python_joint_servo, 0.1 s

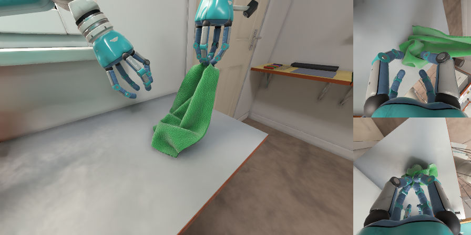R joints 94 34 -73 78 95 -92 -81, 520 -84 215, 1 0 -100, -81 59 -1, 2, tips 0 -8 123, 12 0 123, 0 8 123, -11 0 124. L joints 64 47 -53 104 -97 72 21, 482 97 155, 12 -46 -88, 70 -59 40, 50, tips 0 32 123, 31 0 123, 0 -32 124, -32 0 123. Torso joints 388. Base. Head 0 33. Camera 167 0 259, 84 0 -55, 0 -100 0
right.servo_j([1.633, 0.591, -1.267, 1.354, 1.651, -1.600, -1.417])
right.gripper.move(0.002)
right.move_thumb(0.000, -0.008, 0.123)
right.move_index(0.012, 0.000, 0.123)
right.move_middle(0.000, 0.008, 0.123)
right.move_ring(-0.011, 0.000, 0.124)
left.servo_j([1.122, 0.822, -0.930, 1.812, -1.696, 1.256, 0.367])
left.gripper.move(0.050)
left.move_thumb(0.000, 0.032, 0.123)
left.move_index(0.031, 0.000, 0.123)
left.move_middle(0.000, -0.032, 0.124)
left.move_ring(-0.032, 0.000, 0.123)
torso.move(0.388)
base.move(0.000, 0.000, 0.000)
head.move(0.001, 0.576)

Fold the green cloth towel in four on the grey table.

right.servo_j([1.731, 0.587, -1.245, 1.325, 1.731, -1.679, -1.527])
right.gripper.move(0.000)
right.move_thumb(0.000, 0.020, 0.102)
right.move_index(-0.024, 0.000, 0.092)
right.move_middle(0.000, -0.027, 0.091)
right.move_ring(0.026, 0.000, 0.090)
left.servo_j([1.018, 0.902, -0.836, 1.935, -1.658, 1.149, 0.463])
left.move_index(0.032, 0.000, 0.123)
head.move(0.003, 0.576)
